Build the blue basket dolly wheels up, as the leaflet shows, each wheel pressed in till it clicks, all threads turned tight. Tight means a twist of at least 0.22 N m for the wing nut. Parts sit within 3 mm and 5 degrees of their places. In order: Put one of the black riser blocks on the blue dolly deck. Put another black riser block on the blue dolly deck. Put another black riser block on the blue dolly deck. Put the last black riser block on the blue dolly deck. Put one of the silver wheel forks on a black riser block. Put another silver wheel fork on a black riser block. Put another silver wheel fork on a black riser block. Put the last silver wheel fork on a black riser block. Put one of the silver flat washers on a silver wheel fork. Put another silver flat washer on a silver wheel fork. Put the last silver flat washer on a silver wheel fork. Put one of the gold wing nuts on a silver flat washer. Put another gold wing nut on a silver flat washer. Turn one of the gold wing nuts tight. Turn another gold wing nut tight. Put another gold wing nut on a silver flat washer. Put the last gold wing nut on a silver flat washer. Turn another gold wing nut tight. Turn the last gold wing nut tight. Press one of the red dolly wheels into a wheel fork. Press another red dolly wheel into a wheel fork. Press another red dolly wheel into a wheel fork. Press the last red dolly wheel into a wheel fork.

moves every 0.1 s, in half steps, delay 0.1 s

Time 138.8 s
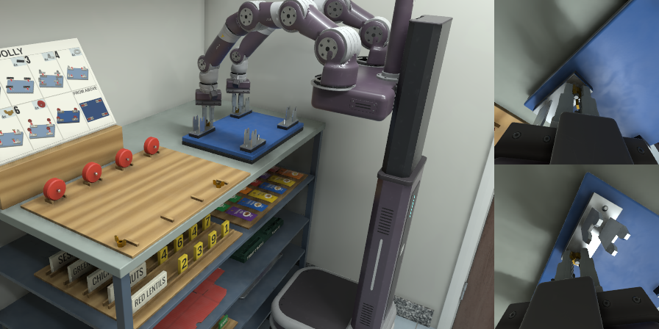C525 R498646699501600501597500477014e545541680 L471646654500600500597500476014e510541620

R501498493499568501500 L503498497500568500500
hold
hold
hold
R500498494499452501529 L503498497500450500529
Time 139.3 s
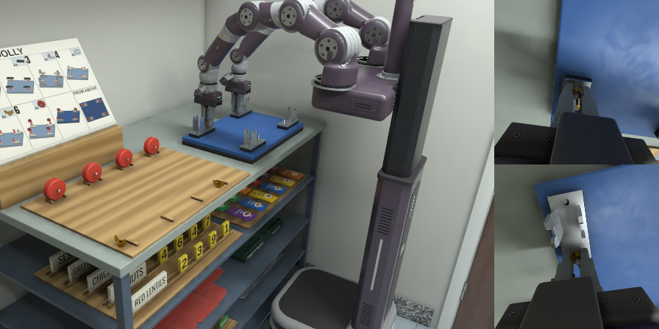C525 R498646699501600500586500450014e545541680 L471646654500600500586500449014e510541620

R501498496499402501500 L503498497500400500500
R500498497501384501500 L501498499500384500500
R500498500501384501500 L500498500500384500500
R501498499500382500500 L501498499500384500500
R503498500501382499500 L501498499500382500500
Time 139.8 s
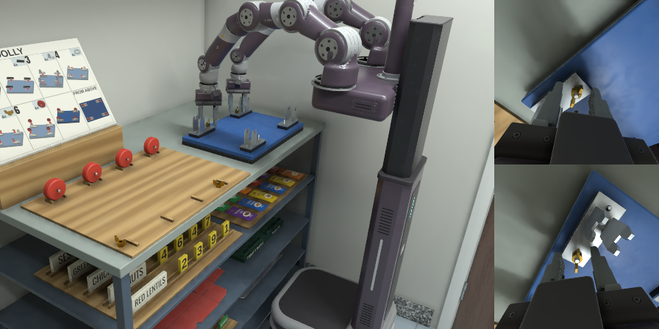C525 R497646698500600500592500539043e545541680 L471646654500600500592500539043e510541620

R503498500501384499500 L501498499500382500500
R501498499500384500500 L501498499500384500500
R501498499500384500500 L501498499500384500500
R501498499501382499500 L503498500500384500500
R501498499503382500500 L504498499500384500500
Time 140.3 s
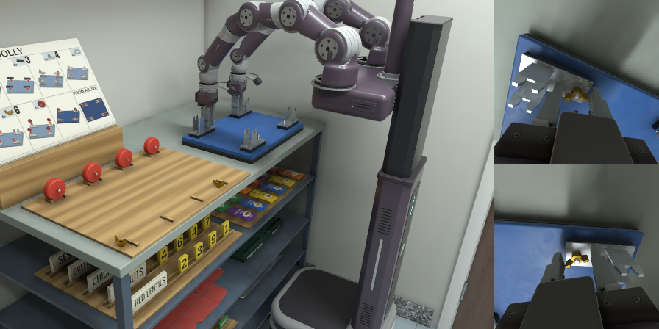C525 R498646699500600500505500600043e545541680 L471646654500600500505500600043e510541620

R504498499501384501500 L503498497500382500500
R504498499500384500500 L501498499501382501500
R501496499501400499469 L501498499501400501469
R501498499500482500500 L501498499500484500500
R501498499500572500500 L501498499500572500500
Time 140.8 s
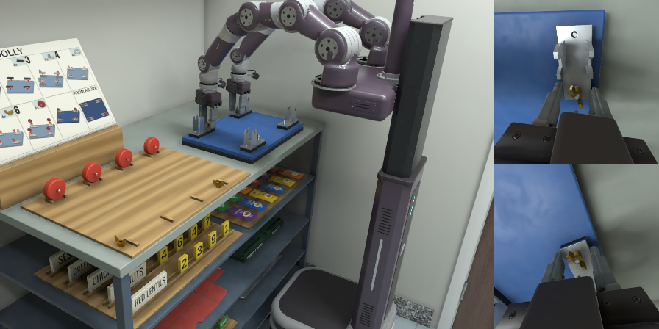C525 R498646698500600500421500561019e545541680 L471646654500600500421500561022e510541620

R503498500500610500496 L506498500500610500500
R503498500499618501500 L506498500500618500496
R503498500499618501500 L506498500500620500500
R503498500499618501500 L507498499499618501500
R503498500499616501500 L506498497497618500500
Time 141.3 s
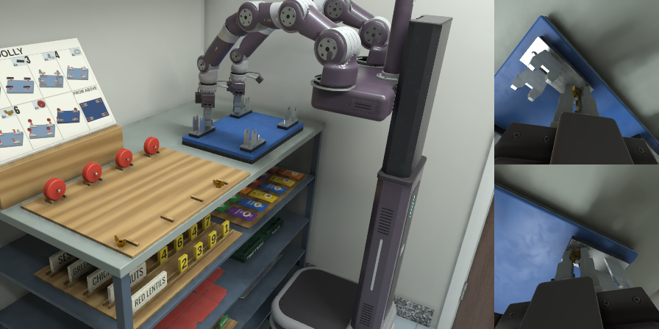C525 R498646698500600500523500597014e545541680 L470646654500600501522499597014e510541620

R503498500500616500500 L507498496497620500500
R503498500500618500500 L507498496497620500500
R501498499499618501500 L506498494497618500500
R501498499499616501500 L506498494499618499500
R503498500499618501500 L504498493500620500500
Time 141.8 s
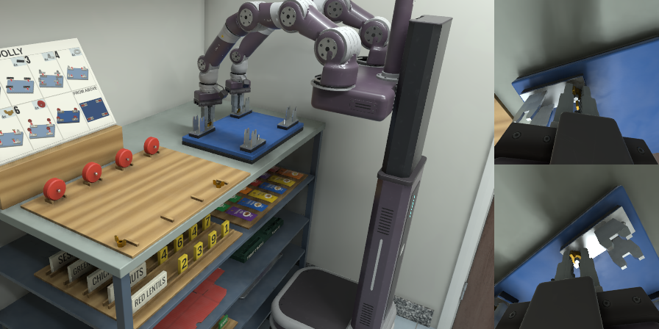C525 R498646699500600500598500522014e545541680 L471646654500600500598500522014e510541620

R503498500499618501500 L503498494499620501500
R501498499500602500529 L503498494499602501529
R501498499501518501500 L501498493499518501500
R501500499501430501500 L501498496500430500500
R503500500500390500500 L501498499500392500500
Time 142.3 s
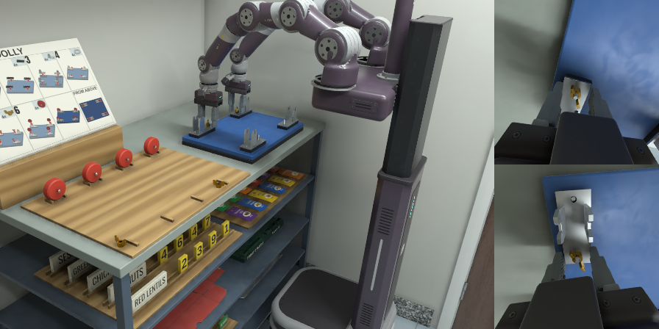C525 R497646698500600500596500474043e545541680 L471646654500600500596500474043e510541620

R503498500501382499500 L500498500500384500500
R501498499501382499500 L503498500500382500500
R503498497500384500500 L501498499500384500500
R503498497500384500500 L501498499500384500500
R503498500500382500500 L501498499500382500500
